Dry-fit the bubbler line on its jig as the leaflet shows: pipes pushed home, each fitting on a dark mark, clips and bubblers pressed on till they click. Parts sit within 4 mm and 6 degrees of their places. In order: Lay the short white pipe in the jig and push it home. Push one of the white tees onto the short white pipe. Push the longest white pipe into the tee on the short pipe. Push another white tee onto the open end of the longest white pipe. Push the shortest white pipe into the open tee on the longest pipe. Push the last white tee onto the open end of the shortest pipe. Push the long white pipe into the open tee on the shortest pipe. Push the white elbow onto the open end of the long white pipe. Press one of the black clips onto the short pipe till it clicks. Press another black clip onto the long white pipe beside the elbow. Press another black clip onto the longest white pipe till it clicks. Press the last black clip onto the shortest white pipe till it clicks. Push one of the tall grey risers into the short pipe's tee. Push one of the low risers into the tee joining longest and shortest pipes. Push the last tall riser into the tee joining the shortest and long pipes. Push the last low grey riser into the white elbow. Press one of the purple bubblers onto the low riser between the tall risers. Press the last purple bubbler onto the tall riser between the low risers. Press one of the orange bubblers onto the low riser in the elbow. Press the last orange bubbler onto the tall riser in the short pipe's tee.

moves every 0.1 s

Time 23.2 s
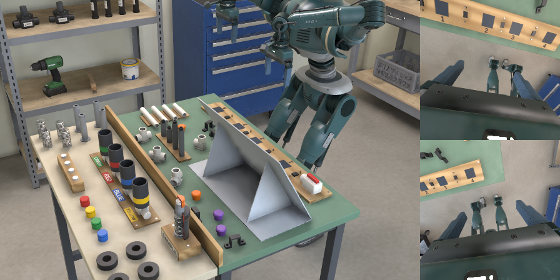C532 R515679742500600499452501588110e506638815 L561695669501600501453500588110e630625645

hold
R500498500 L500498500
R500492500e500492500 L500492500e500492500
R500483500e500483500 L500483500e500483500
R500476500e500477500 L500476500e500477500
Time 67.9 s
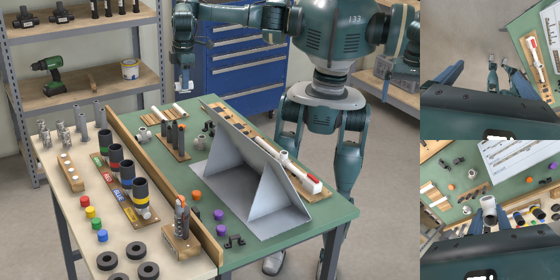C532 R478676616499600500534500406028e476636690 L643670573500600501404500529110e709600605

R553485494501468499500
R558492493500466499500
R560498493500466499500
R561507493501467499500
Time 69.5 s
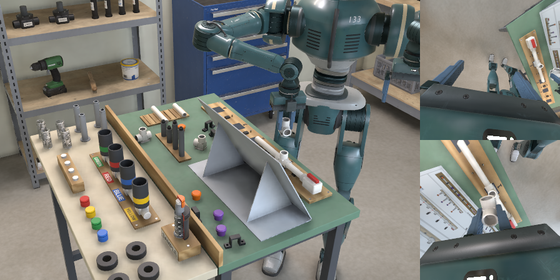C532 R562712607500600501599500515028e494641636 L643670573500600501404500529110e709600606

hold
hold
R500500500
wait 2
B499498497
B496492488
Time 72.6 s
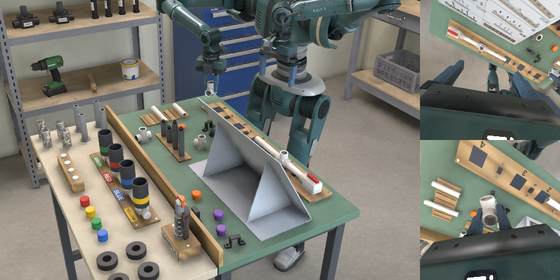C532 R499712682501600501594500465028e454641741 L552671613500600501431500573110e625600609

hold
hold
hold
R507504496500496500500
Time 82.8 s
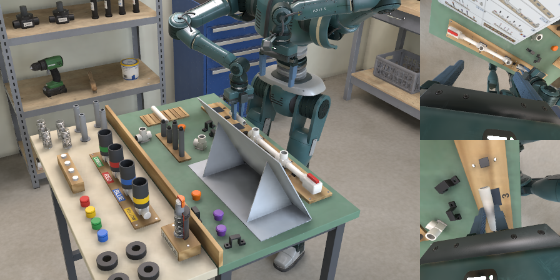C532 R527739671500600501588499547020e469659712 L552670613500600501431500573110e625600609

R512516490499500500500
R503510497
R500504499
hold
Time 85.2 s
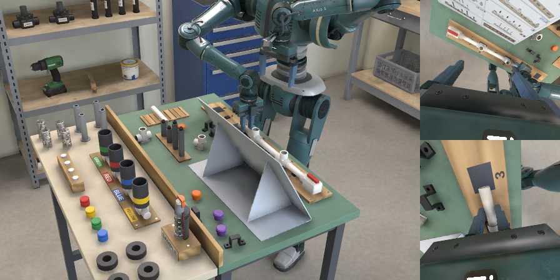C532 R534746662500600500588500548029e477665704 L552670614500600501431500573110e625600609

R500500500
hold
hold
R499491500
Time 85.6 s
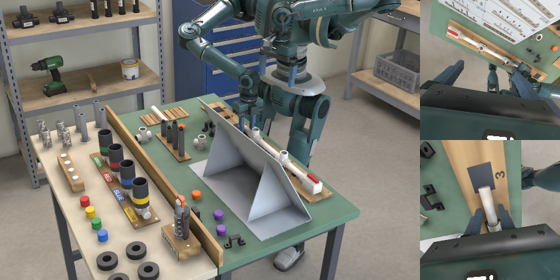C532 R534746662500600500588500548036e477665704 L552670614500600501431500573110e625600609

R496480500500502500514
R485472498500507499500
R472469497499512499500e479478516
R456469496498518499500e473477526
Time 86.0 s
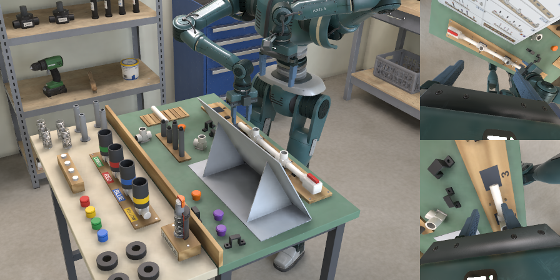C532 R525734662501600499593500537050e472659708 L552670613500600501431500573110e625600609

R445470494497523499500e472477532
R439474494497525499500e474483536
R437477494497526500500e478487536
R435482494496527501500e483488532
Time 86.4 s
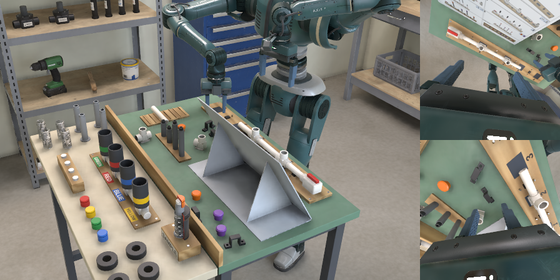C532 R500723659501600494600499501050e461651722 L552670614500600501431500573110e625600609

R435486493496527501500
R433492493496528501500
R433498493496528501500
R432504494496528502500
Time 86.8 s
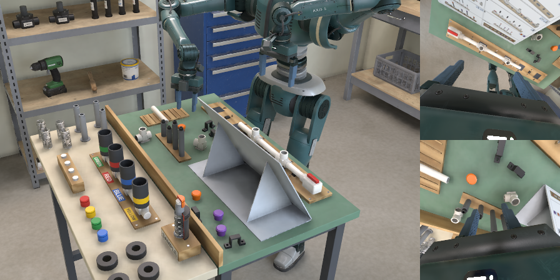C532 R472720656496599488592499461050e457649733 L552670614500600501431500573110e625600609

R433509494497527503500
R433513494497527503500
R435517494497526503500
R442520495497523503500
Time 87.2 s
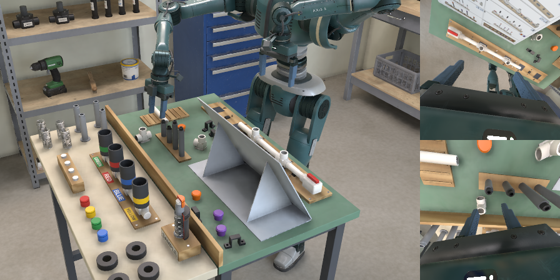C532 R444726655488599488571500429050e457652734 L552670614500600501431500573110e625600609

R452522496497520503500
R469520497498513503500
R485516498499506502500
R495510498500502501500
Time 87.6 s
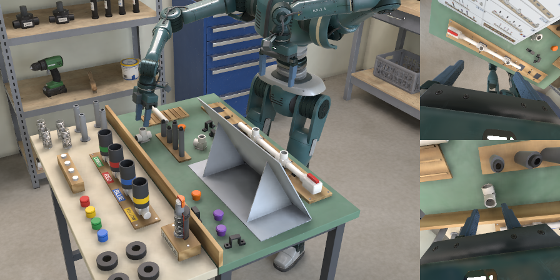C532 R432734654484598488558500418050e459657730 L552670614500600501431500573110e625600609

hold
R501501499
hold
hold
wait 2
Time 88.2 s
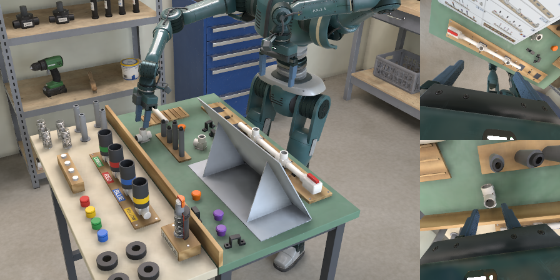C532 R432734654483598488558500418050e459658729 L552670614500600501431500573110e625600609

R501508500
R501516500500499500500
R501526500
R501529500499499500500
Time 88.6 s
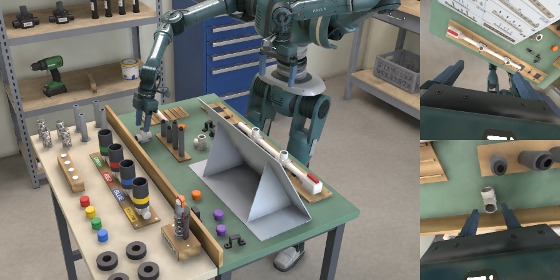C532 R432740654483598488558500419050e461661727 L552670614500600501431500573110e625600609

R501526500
R500517500
R500508500
R500503500
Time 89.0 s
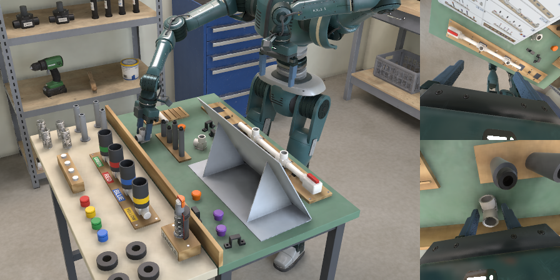C532 R433748654484598488559500419050e463665726 L552670614500600501431500573110e625600609

hold
hold
R500500500500500500460
R500500500500500500460
R500500500500500500460
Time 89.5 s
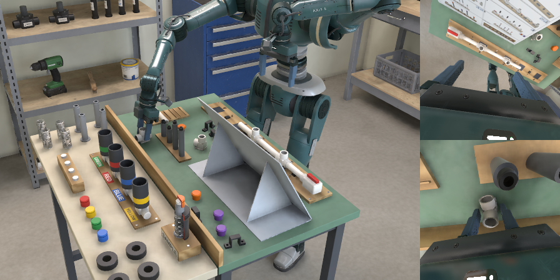C532 R432749654483598488559500419040e463665726 L552670614500600501431500573110e625600609

R500500500500500500461
hold
hold
hold
hold
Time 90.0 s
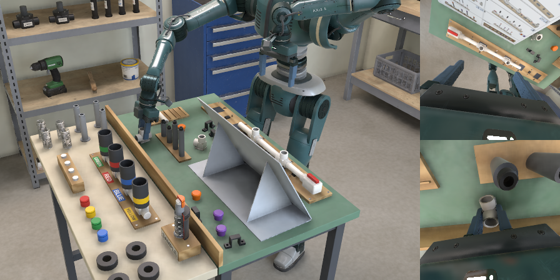C532 R432749654483598488559500419028e463665726 L552670614500600501431500573110e625600609

R500490500
R501478501500499500500
R504463502500497500500
R509455503501495500500e488472514
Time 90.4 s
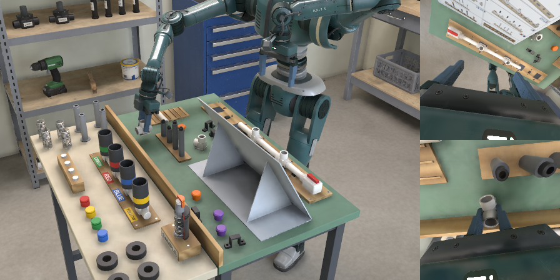C532 R434738654483598487561500421028e460661729 L552670614500600501431500573110e625600609

R516457504501492500500
R523466507501489500500
R532475510500484499500
R540482512500479499500
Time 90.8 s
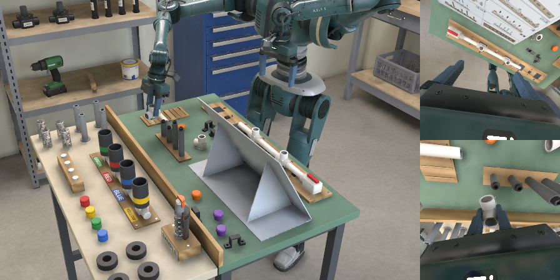C532 R445724657486598484575500434028e456651737 L552670614500600501431500573110e625600609

R547491514500476499500
R551499515501474499500
R557506517501471499500
R563510519501468500500e499502508
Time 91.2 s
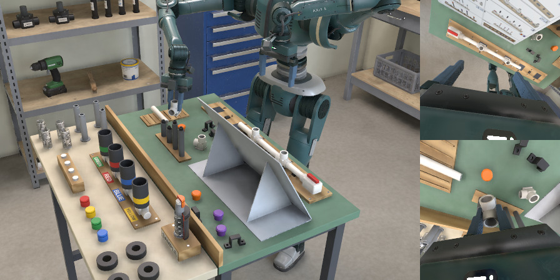C532 R467724664493598481595501468028e454650744 L552670614500600501431500573110e625600609

R566512521500467500500e500503504
R565512520500468499500e501504498
R566512521500470499500
R566512521500471499500
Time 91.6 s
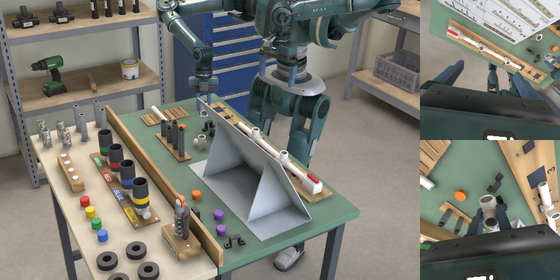C532 R495729672502598479599501513028e455652744 L552670614500600501431500573110e625600609

R564512522501474499500
R561514521501477499500e507514478
R552519518500481500500e509517477
R540523514500486500500e510520481
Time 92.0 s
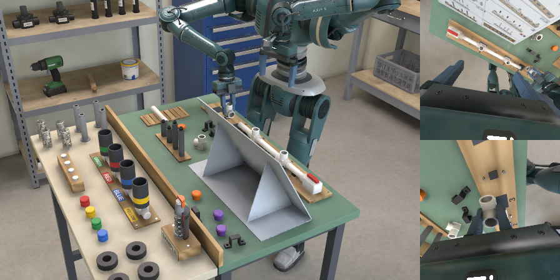C532 R518736680508598481590501543028e457658736 L552670614500600501431500573110e625600609

R524522509500492499500e508518490
R511519504500496499500e505513496
R503511501
R501504500
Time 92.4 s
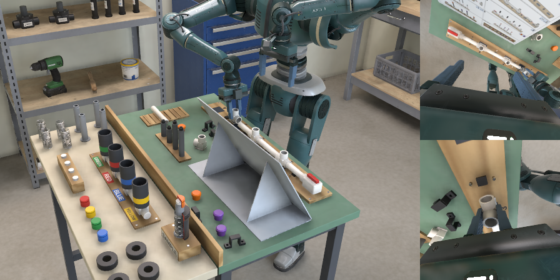C532 R523742682510598482588500548028e460664733 L552670614500600501431500573110e625600609

hold
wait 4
R499504500
R500508499
R502507496500501500500
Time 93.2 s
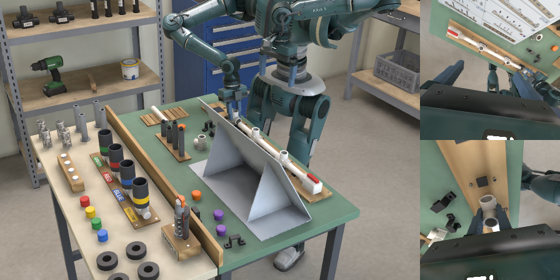C532 R523744682510598482588500548028e460665733 L552670614500600501431500573110e625600609

R505504492
R506502489
R507501487
R506500489
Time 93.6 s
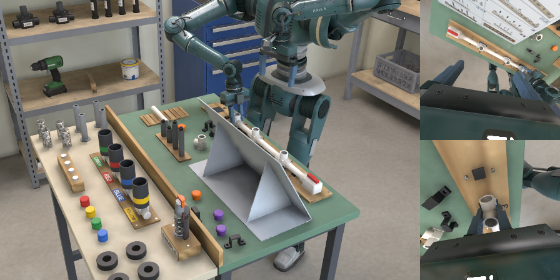C532 R525745678510598482588500547028e462667728 L552670614500600501431500573110e625600609

R504500491
R503500495
hold
R501500499499500500500
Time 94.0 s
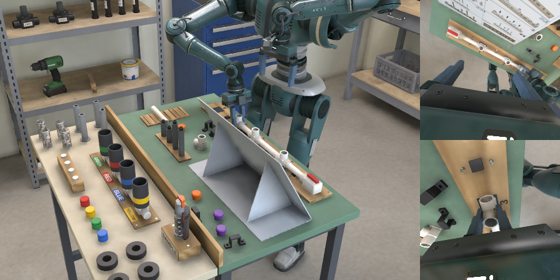C532 R526745676510598482588500547028e463668726 L552670614500600501431500573110e625600609

hold
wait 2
R500500499
R499500500500500500522
hold
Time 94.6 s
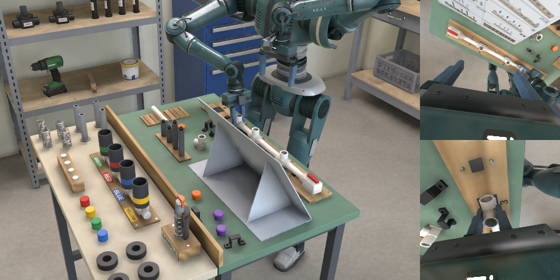C532 R526745676509598482588500547029e463668727 L552670614500600501431500573110e625600609

hold
hold
hold
hold
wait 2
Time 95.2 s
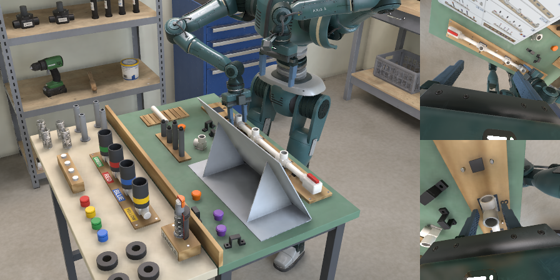C532 R526745676509598482588500547050e463668727 L552670614500600501431500573110e625600609

R500488501
R499476501500500500486
R491467502e492477504
R480467504501500501500e487471512
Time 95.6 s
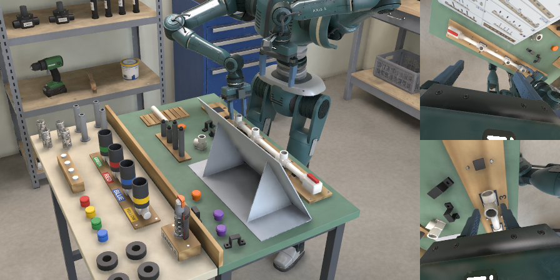C532 R525737676509598482588501547041e461662728 L552670614500600501431500573110e625600609

R460473508503500501500e483469528
R443482512505500502500e483471539
R433490515505500502500e486474545
R430496516505499502500e491481544
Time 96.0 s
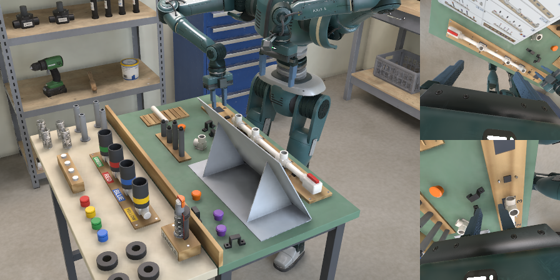C532 R503728681507599487588500547036e454650742 L552670614500600501431500573110e625600609

R428500516505500503500
R427503516505500503500
R428507516505500503500
R429510515505499503500
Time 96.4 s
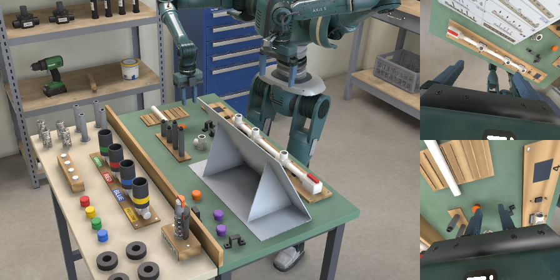C532 R473729688503600494588500547036e453646758 L552670614500600501431500573110e625600609

R434514515505499503500
R441518513504500502500
R461520509503500502500
R479518504
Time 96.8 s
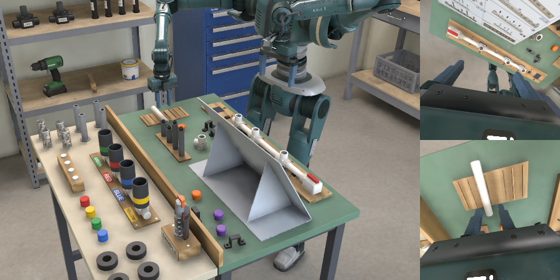C532 R449736693501600499588499548036e453649760 L552670614500600501431500573110e625600609

R493511501
hold
hold
hold
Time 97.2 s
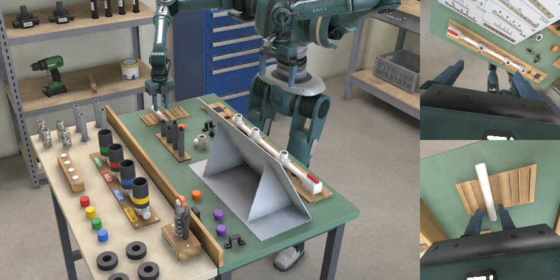C532 R447739693500600500588500548036e453650759 L552670614500600501431500573110e625600609

hold
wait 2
R500510500e500502496
R500520500e500505491
R500523500e501510492
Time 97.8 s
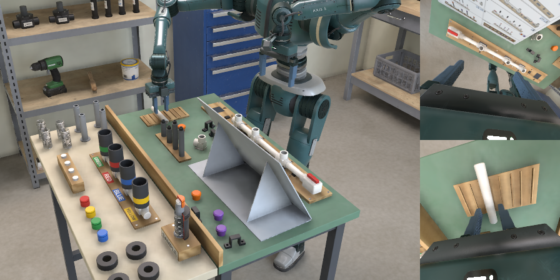C532 R447743693500600500588500548036e453651758 L552670614500600501431500573110e625600609

R500519499e501509493
R500511500e501507497
R500504500e500501498
hold
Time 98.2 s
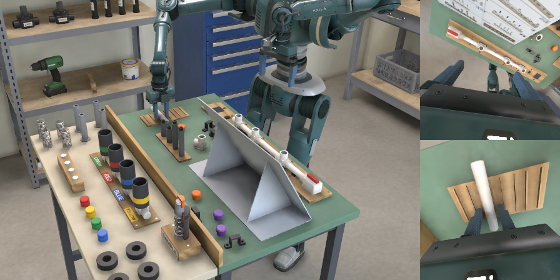C532 R447749693500600500588500548036e454653756 L552670614500600501431500573110e625600609

hold
hold
R500500500500500500464
hold
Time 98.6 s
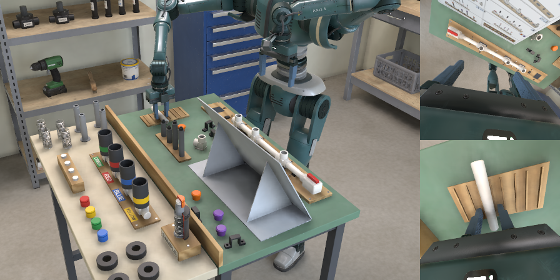C532 R447748693500600500588500548029e454653756 L552670614500600501431500573110e625600609

hold
hold
hold
hold
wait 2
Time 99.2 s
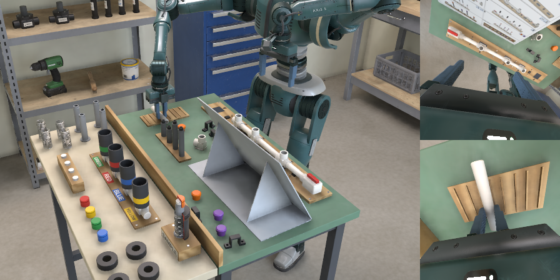C532 R447748693500600500588500548020e454653756 L552670614500600501431500573110e625600609

R500491500
R502482500
R511476500
R523477502
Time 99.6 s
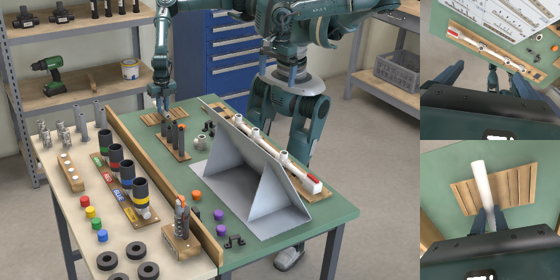C532 R450741693500600500588500548020e453650758 L552670614500600501431500573110e625600609

R540484502
R554492503
R562498503
R564500503
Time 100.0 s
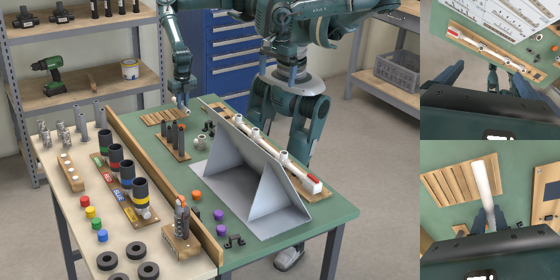C532 R473738694500600500588501548020e453649759 L552670614500600501431500573110e625600609

R565499503
R564497504
R564495503e503509470
R561496503e506511464
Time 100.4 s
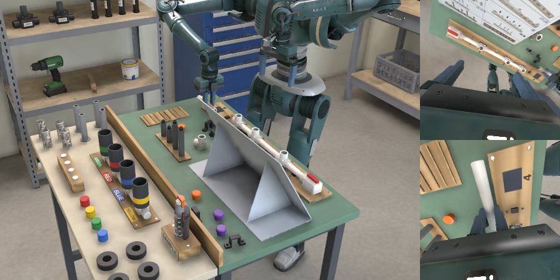C532 R500736696500600500588500548020e454653749 L552670614500600501431500573110e625600609

R553504502
R541512502
R525516501
R511515501
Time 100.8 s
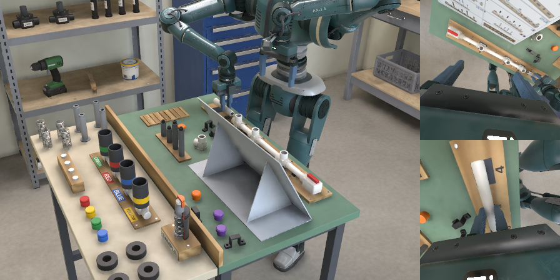C532 R515741696500600500588500548020e457660737 L552670614500600501431500573110e625600609

R504509500
R501503500
hold
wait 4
R499505500
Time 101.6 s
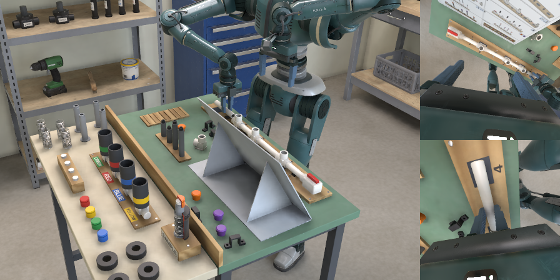C532 R515743696500600500588500548020e458662737 L552670614500600501431500573110e625600609

R500509499
R503508495
R505505491
R506502488
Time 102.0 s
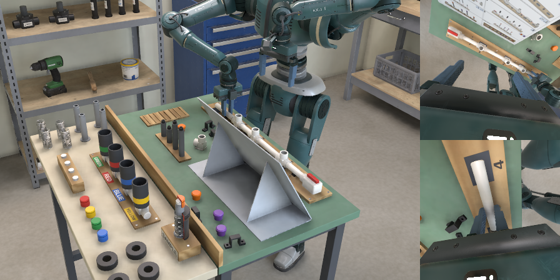C532 R516746694500600500588500548020e459664735 L552670614500600501431500573110e625600609

R507501488
R506501489
R505501491
hold
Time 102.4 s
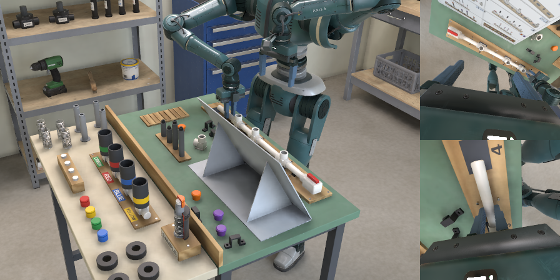C532 R518746690500600500588500548020e461665730 L552670614500600501431500573110e625600609

R501501498
hold
hold
R500501500
R499500500499500499516
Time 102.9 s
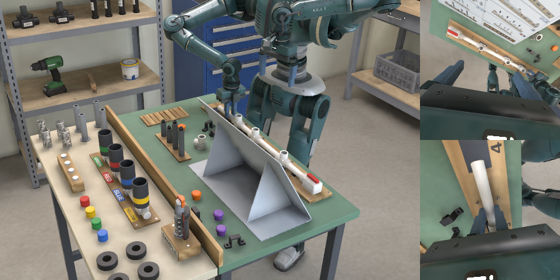C532 R518746690500600500588500548020e461665730 L552670614500600501431500573110e625600609

hold
hold
hold
hold
hold
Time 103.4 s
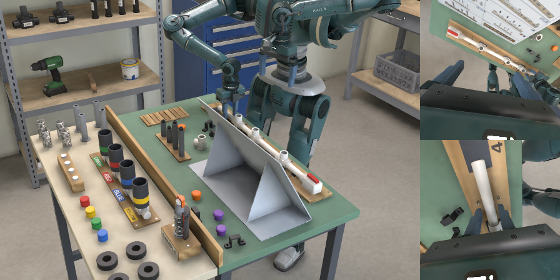C532 R518746689501600500588500548036e461665731 L552670614500600501431500573110e625600609

R500490500500501500500e498492498
R499479498501504501514
R494471490501515501500
R489469482502527501500
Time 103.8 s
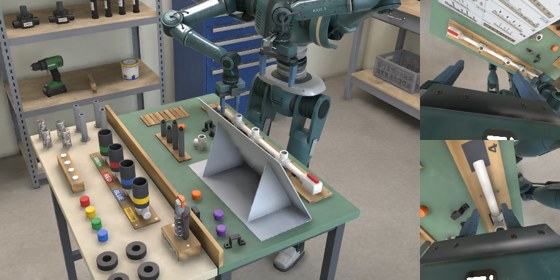C532 R517737687500600501594500534050e460661730 L552670614500600501431500573110e625600609

R485471475503537501500
R484475472503542501500e501491492
R483479470503545500500e502492491
R483483470504546500500
